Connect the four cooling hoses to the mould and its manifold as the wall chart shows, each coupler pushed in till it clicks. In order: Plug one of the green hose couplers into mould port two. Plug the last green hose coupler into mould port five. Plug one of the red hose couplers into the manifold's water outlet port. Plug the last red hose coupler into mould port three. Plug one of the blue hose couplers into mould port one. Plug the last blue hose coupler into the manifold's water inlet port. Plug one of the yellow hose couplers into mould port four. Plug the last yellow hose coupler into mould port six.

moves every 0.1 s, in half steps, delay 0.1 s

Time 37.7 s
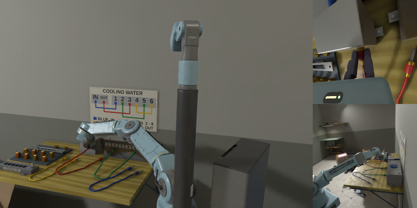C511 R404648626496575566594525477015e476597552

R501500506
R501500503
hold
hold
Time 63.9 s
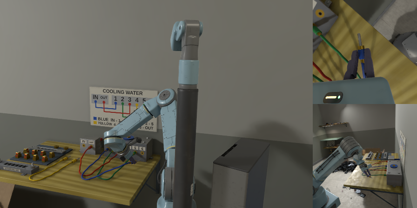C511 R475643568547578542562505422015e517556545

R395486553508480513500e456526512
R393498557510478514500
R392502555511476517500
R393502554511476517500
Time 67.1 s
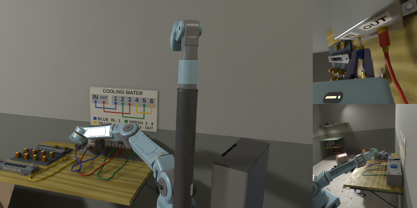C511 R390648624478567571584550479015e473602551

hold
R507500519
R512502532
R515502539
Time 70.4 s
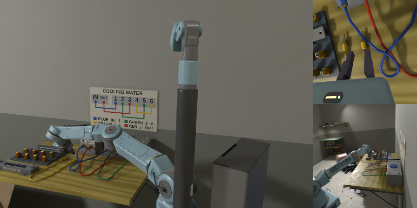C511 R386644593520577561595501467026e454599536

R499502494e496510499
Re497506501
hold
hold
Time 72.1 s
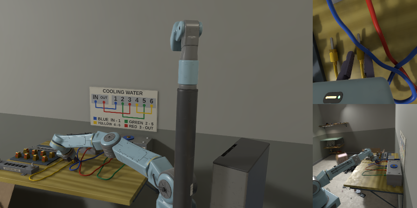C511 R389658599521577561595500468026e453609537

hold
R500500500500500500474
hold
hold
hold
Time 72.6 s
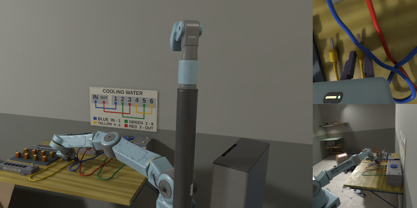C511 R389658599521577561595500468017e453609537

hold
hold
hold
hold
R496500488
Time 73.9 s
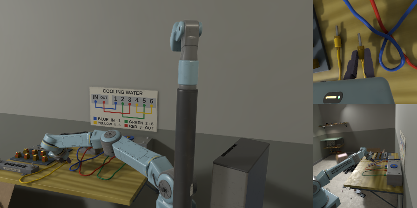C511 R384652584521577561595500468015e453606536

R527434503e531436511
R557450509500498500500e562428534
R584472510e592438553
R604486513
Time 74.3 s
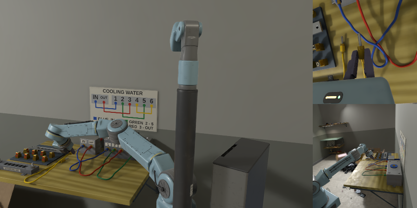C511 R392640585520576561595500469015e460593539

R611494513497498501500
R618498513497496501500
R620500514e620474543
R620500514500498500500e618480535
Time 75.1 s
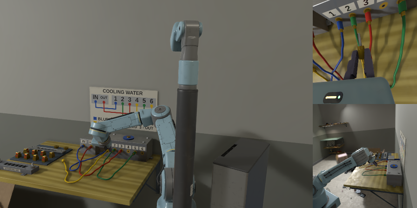C511 R443639591517578560596500472015e510579557

R593526516500498500500e583488497
R563536520e553500499
R532542524e524512504
R510532521e501506503
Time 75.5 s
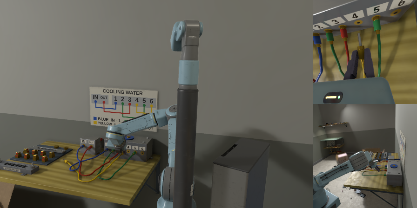C511 R460645595516578560596500474015e528577558

R504512512e497494498
R503500509e499494497
R503500514
R503500514
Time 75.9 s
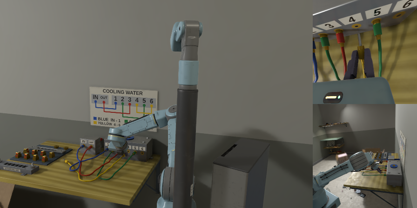C511 R461647598516578560596500474015e529578558

R502500508
hold
R502500501
hold
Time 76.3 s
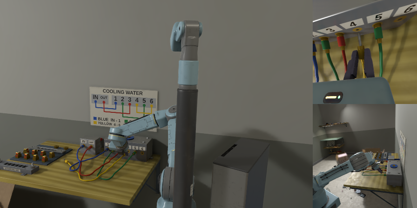C511 R462648600517578560596500474015e529578558

hold
hold
R501500506500498500500
R502502511500496500500
R503502514
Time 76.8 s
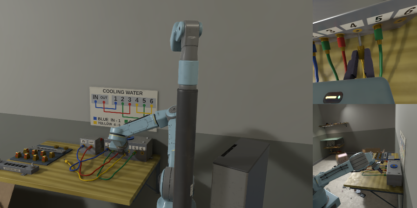C511 R462648601516578560597500475015e529578558

R503500514
R503500514
R506500516
R504500512
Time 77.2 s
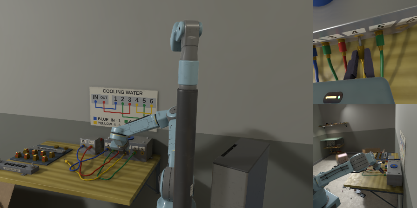C511 R463648604515578560597500475015e530579558

hold
hold
R506500516
R512502532
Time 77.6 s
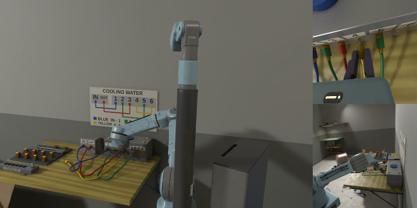C511 R463648605515578560597500475015e530579558

R513502535
R513504530
R511504527503500499500
R510502521
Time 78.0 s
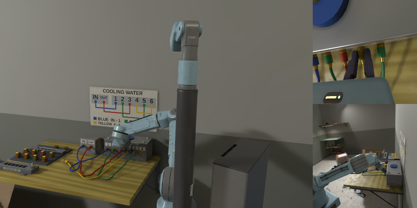C511 R464648609515579560597500476015e531580559

hold
R510502518
R505500511
R500500500
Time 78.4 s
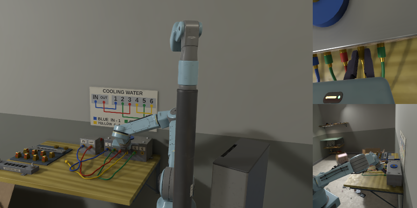C511 R464648609515579560597500476015e531580559

R501498498
R501498498
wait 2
R501498498500500500511
Re503506502
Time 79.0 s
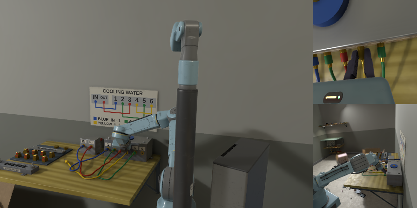C511 R464648609515578560597500476015e531580559

hold
hold
hold
hold
R499488494
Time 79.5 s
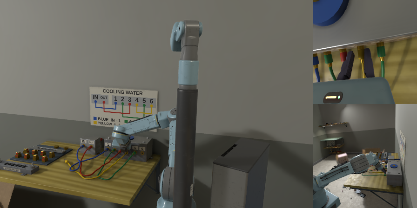C511 R464648609515578560597500476026e531581559

R495474489
R483460482500496500500
R465458477500490500500
R433470475503482499500
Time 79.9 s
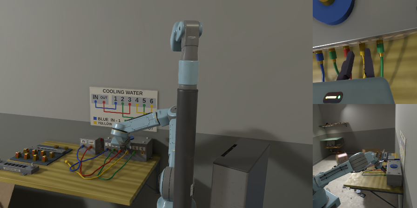C511 R463643606514578561597500477026e531577557

R401486476503474499500e440506504
R385496479500470500500
R382500480500466500500
R382500480502460501500
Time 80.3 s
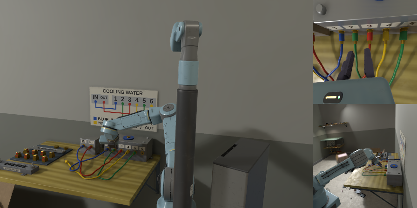C511 R443638601504578563600500494026e519577557

R379502480502458501500e437530504
R381500481502460501500e436534503
R379502480502460501500
R382502480502460501500
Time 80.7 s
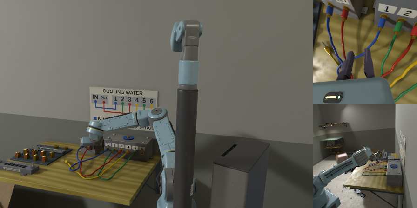C511 R417639597485577562597500524026e504582558

R383504481500462500500
R390514482500468500500
R404526482502474501500e430534483
R440542489501480503500e458530491
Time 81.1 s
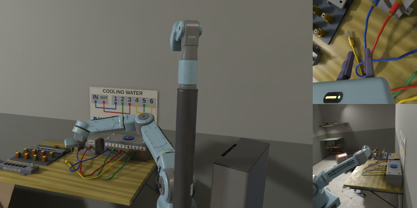C511 R391640593469577555587499550026e488589555

R473548497501486503500e484522499
R496536502e497508501
R500516500500498500500e497496498
hold
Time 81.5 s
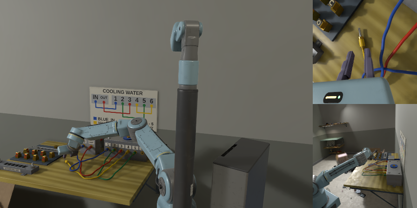C511 R383649591462577552581500559026e482594554

R502500501
hold
hold
hold
R491510513
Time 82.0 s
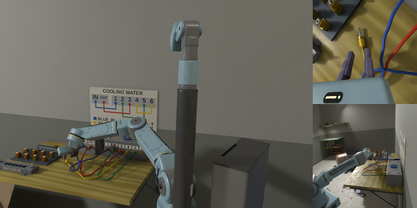C511 R383649591462577552581500559026e481593554

R482522527500498500500
R480534530
R485538526
R489532517e480518494
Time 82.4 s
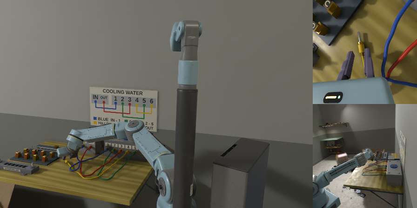C511 R380653596462577551580500560026e478598553

R494524508e487504494
R497510501e495500497
hold
hold
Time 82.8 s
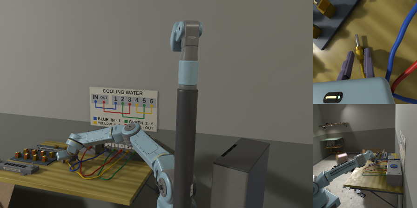C511 R378659598462577552580500560026e475601552

R500500500500500500474
hold
hold
hold
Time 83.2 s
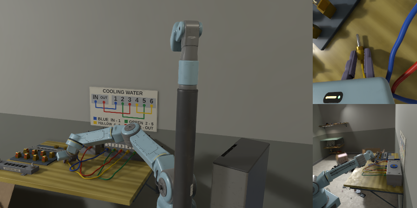C511 R378659598462577552580500560016e475601552

hold
hold
R502494487
R504484469
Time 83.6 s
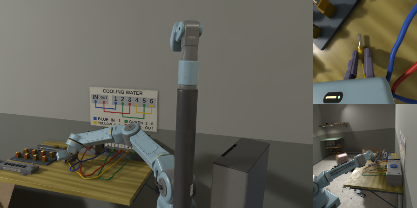C511 R378659598462577552580500560015e475601552

R512470441500502500500
R525460418500506500500
R551452416500514500500
R576450425498520499500
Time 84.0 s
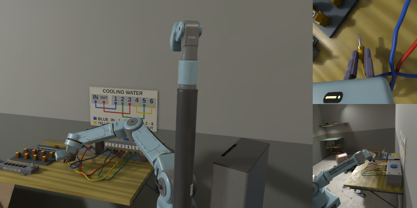C511 R381653586462576553581500558015e479591552

R600454443498524499500
R614462462498528499500e568428495
R621470484498532499500e572440497
R623480499501532498500e573448495
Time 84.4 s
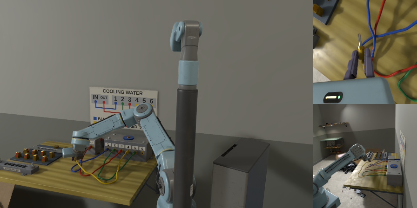C511 R401643574472576558590500544015e491574550

R623486509501532498500e573456495
R622490518498534499500
R624494527498536499500
R624498529500536500500
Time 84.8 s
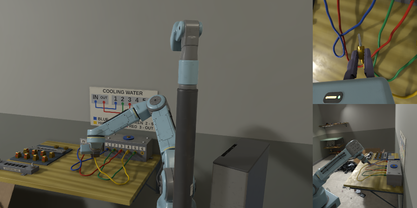C511 R428640575486576563598500521015e507564549

R623498528500534500500
R622496530500532500500
R622498530501530498500e577484488
R617502529499526497500
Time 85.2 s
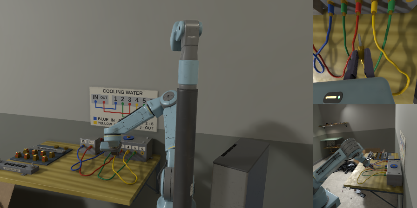C511 R455639581503576565600501495015e524558547

R608512528498522499500
R594524528500518500500
R561536528500514500500
R527540525500510500500
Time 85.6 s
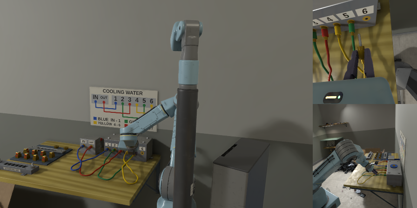C511 R479642587514576563598500478015e539557545

R508528520
R504510512
R502500511
R501498513
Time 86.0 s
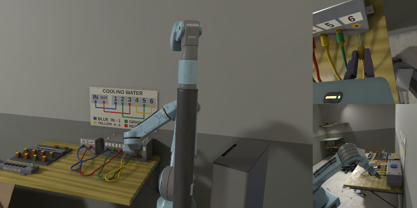C511 R483648592517576562596500473015e540562548

R502500511
R503500507
R501500503
hold
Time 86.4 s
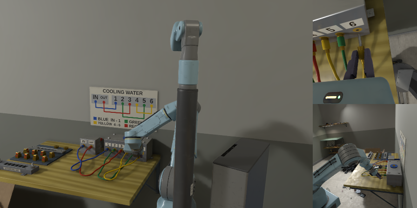C511 R483648594517576562596500474015e540562548

hold
hold
R500498507500498500500
R501498513497496501500
R503500514
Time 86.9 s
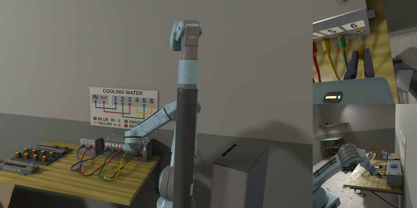C511 R483647595516576562597500475015e541562548

R504500512
R505500515
R505500518
R502500511
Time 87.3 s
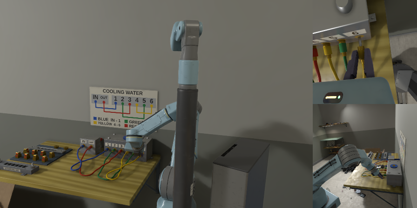C511 R484647598516577562597500475015e542563548

hold
hold
R505500518
R512502532e513516506
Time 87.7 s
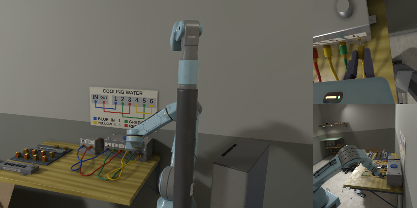C511 R484647599516577562597500475015e542563549

R511502534
R510502528
R508502520
R509502523503500499500
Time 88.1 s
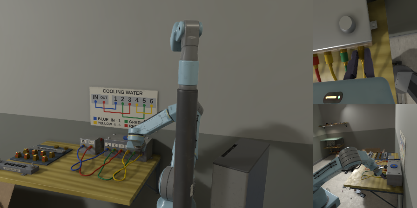C511 R486648603515578561597500476015e544566549

hold
R507502522
R504500512
R501498503
R499498502
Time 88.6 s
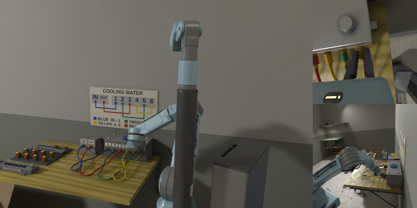C511 R486648603515578561597500476015e544565549

hold
hold
R501498503503502499511
hold
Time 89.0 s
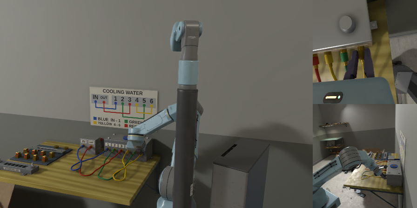C511 R486648603515577561597500476015e544565549

hold
hold
hold
hold
R497484493
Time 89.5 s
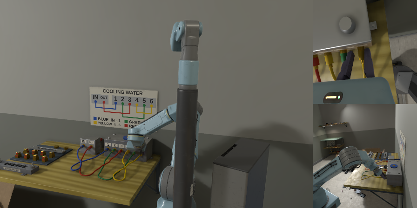C511 R486647603516577562597500475026e543565549

R495464485
R493440467
R490424450
R482412429
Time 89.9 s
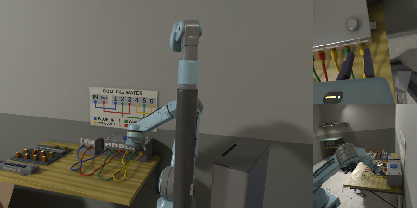C511 R485640600516577562597500475026e543559545

R476414417
R479426424e496444447
R484444441498500499500
R490470467
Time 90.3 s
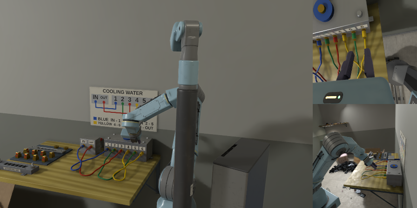C511 R480622584516576563597500475026e542545533

R495486485
hold
hold
hold
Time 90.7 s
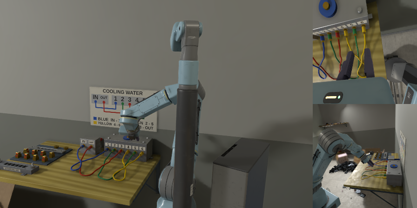C511 R479617579516577562597500475026e542541530

hold
hold
hold
hold
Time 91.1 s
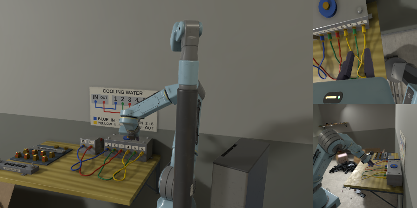C511 R479617579516577562597500475026e542542530

hold
hold
hold
hold
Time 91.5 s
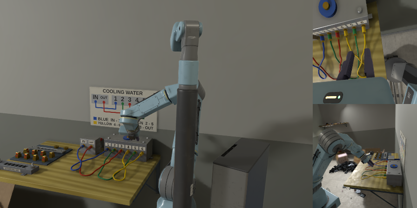C511 R479617579516577562597500475026e542542530

done
